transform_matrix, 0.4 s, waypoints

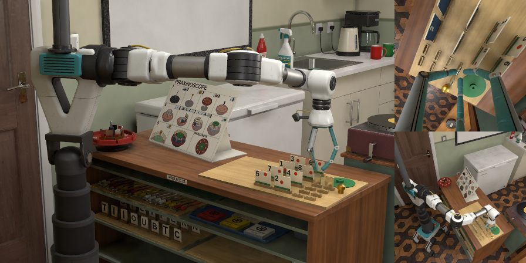R 246 -798 898, 0 1 -100, 90 -44 -1, 18, tips 0 -16 199, 13 8 199, -13 8 199. Base. Camera -1827 -902 1543, 94 24 -25, 24 -97 0
matrix: 0.440 0.898 -0.002 0.246 0.898 -0.440 0.007 -0.798 0.005 -0.005 -1.000 0.898; gripper: 0.018; thumb: 0.000 -0.016 0.199; index: 0.013 0.008 0.199; middle: -0.013 0.008 0.199
base: 0.000 0.000 0.000

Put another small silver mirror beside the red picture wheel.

matrix: 0.440 0.898 -0.003 0.245 0.898 -0.440 0.002 -0.798 0.000 -0.003 -1.000 0.869; gripper: 0.017
